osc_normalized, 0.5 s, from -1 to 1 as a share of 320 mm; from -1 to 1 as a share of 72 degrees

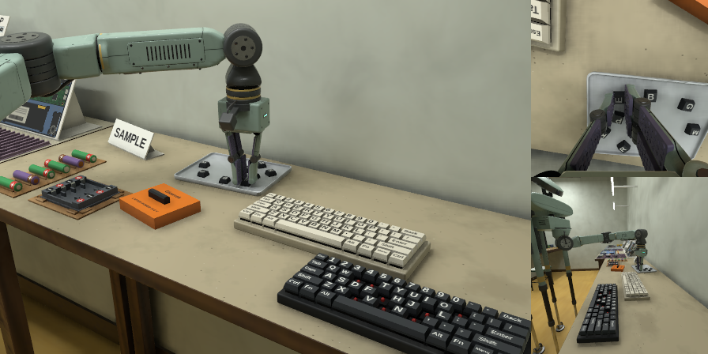R 793 92 28, 0 0 -100, -47 88 0, 14. Base. Camera 190 -694 436, 59 71 -39, 77 -64 -1

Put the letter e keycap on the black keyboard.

[-0.005, -0.024, 0.162, 0.000, -0.055, 0.087, 0.85, 0.000, 0.000, 0.000]
